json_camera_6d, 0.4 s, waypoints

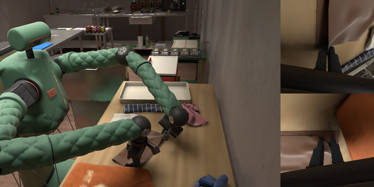R -16 306 994, -7 85 53, -37 47 -80, 16. L 127 203 1182, -21 48 85, -72 -66 19, 6. Base. Camera 746, -4 -89 -46
{"right": {"position": [-0.016, 0.306, 0.994], "rotation": [0.925, 0.252, -0.283, -0.372, 0.466, -0.803], "gripper": 0.016}, "left": {"position": [0.127, 0.203, 1.182], "rotation": [-0.657, 0.576, -0.487, -0.724, -0.661, 0.195], "gripper": 0.006}, "base": [0.000, 0.000, 0.000]}

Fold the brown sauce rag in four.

{"right": {"position": [-0.017, 0.306, 0.995], "rotation": [0.923, 0.263, -0.280, -0.375, 0.466, -0.801], "gripper": 0.016}, "left": {"position": [0.128, 0.203, 1.182], "rotation": [-0.652, 0.579, -0.490, -0.730, -0.653, 0.200], "gripper": 0.014}, "base": [0.000, 0.000, 0.000]}
